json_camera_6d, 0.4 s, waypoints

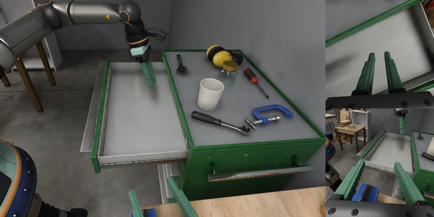R -18 153 363, -39 -42 82, 92 -21 33, 64. L -38 -95 695, 25 78 57, -21 62 -76, 20. Camera 1430, 6 -75 -65
{"right": {"position": [-0.018, 0.153, 0.363], "rotation": [-0.027, -0.883, -0.469, 0.920, -0.205, 0.334], "gripper": 0.064}, "left": {"position": [-0.038, -0.095, 0.695], "rotation": [0.946, -0.073, -0.317, -0.205, 0.622, -0.755], "gripper": 0.020}}

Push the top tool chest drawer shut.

{"right": {"position": [-0.018, 0.153, 0.363], "rotation": [-0.027, -0.883, -0.468, 0.920, -0.205, 0.333], "gripper": 0.064}, "left": {"position": [-0.127, -0.117, 0.738], "rotation": [0.968, -0.109, -0.224, -0.107, 0.632, -0.767], "gripper": 0.012}}
